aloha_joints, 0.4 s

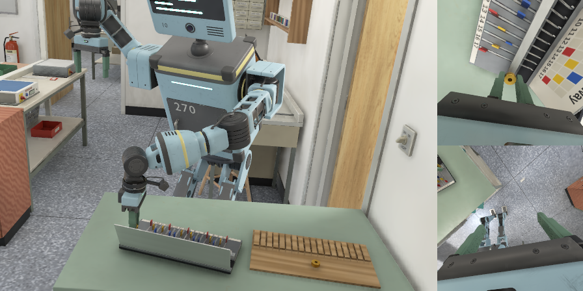R joints 19 134 33 117 137 -86 42, 365 -293 1171, 0 0 -100, 0 -100 0, 110. L joints 107 9 -99 56 -93 76 160, 612 70 796, 1 0 -100, 93 37 1, 23. Torso joints 409. Base. Camera 1507 713 1477, -86 -37 -35, -42 90 8
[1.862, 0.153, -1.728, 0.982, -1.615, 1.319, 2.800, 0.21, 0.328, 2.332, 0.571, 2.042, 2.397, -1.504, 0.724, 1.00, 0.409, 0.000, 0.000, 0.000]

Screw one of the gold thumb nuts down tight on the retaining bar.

[1.854, 0.149, -1.731, 0.975, -1.620, 1.313, 2.807, 0.00, 0.328, 2.332, 0.571, 2.042, 2.397, -1.504, 0.724, 1.00, 0.409, 0.000, 0.000, 0.000]
